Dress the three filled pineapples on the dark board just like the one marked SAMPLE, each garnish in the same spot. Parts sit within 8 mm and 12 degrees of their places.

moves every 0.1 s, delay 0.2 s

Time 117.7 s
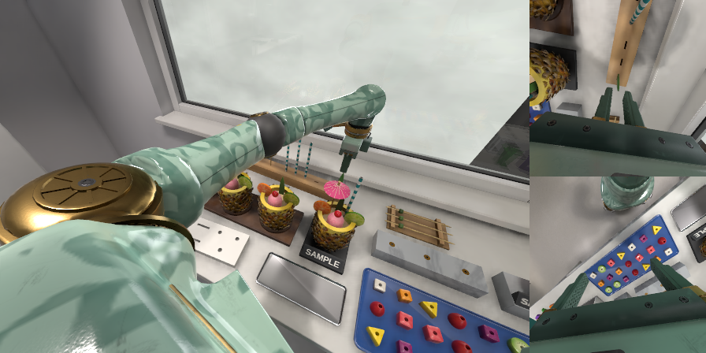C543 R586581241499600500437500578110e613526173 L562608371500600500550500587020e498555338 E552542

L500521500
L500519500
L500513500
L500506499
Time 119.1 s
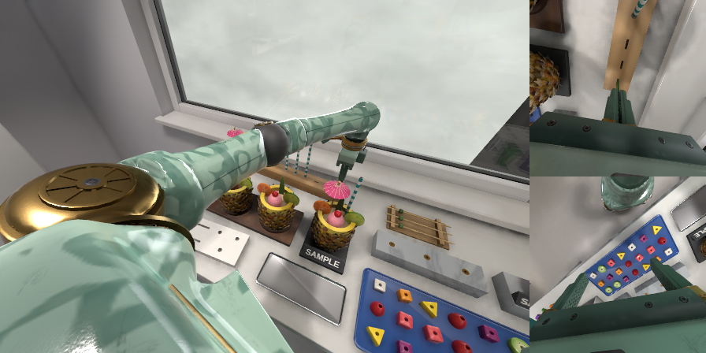C543 R586581241499600500437500578110e613526173 L563617371500600500550500587002e500559336 E552542

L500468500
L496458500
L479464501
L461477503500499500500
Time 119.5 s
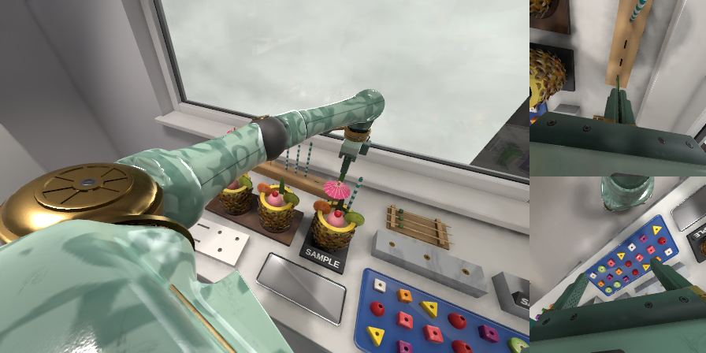C543 R586581241499600500437500578110e613526173 L563607371500600500550500586002e499556337 E552542

L450486505
L447489505499499501500
L446491504
L446491504499499501500
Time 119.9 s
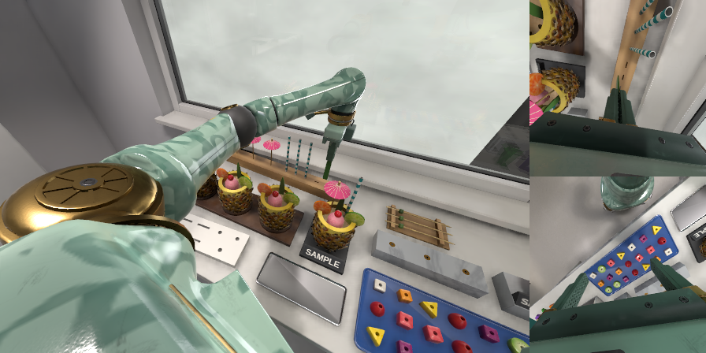C543 R586581241499600500437500578110e614526173 L543597373501600501549499587002e477553346 E552542

L446491504
L446491504499499500500
L446491505
L446491505499499501500
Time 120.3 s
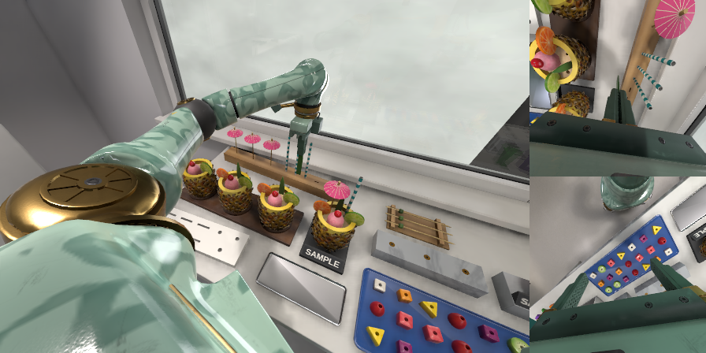C543 R586581241499600500437500578110e614526173 L520593375501600501548499588002e454550348 E552542

L446491505
L446491504
L446492504500499500500
L446493505
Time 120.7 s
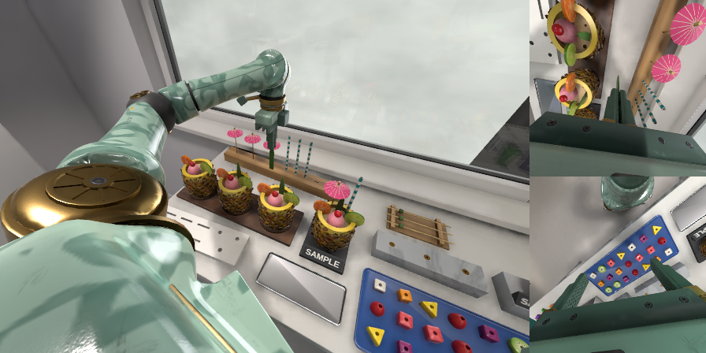C543 R586581241499600500437500578110e614526173 L497589377500600500547500588002e434545344 E552542

L447494505500499500500
L447496505
L447497505
L447498505500499500500
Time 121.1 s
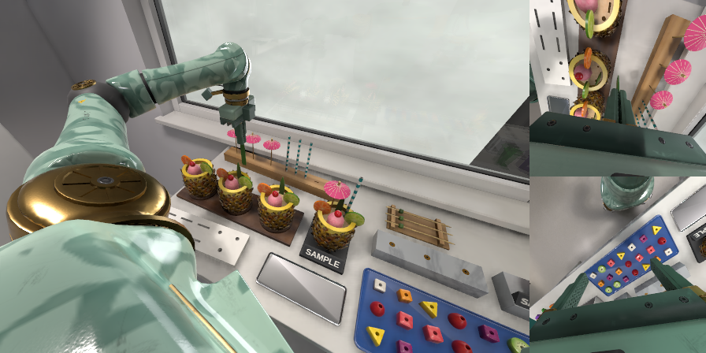C543 R586581241499600500437500578110e614526173 L477587379500600501546499589002e420539338 E552542

L448499505e476486478
L452499504500499501500e480492480
L464499503
L477500502
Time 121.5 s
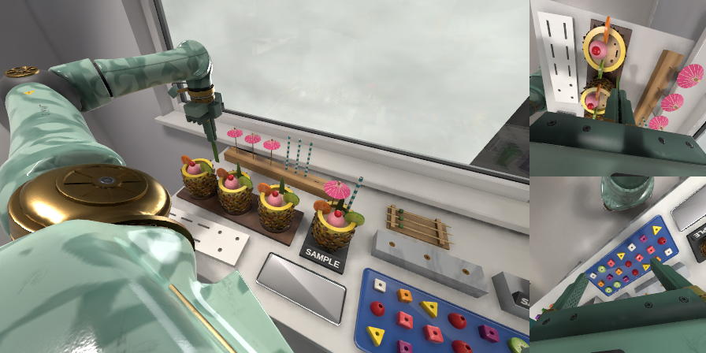C543 R586581241499600500437500578110e614526173 L452586381500600500545500589002e405531325 E552542

L489500501
L497499500500499500500
hold
L501500500500500500500
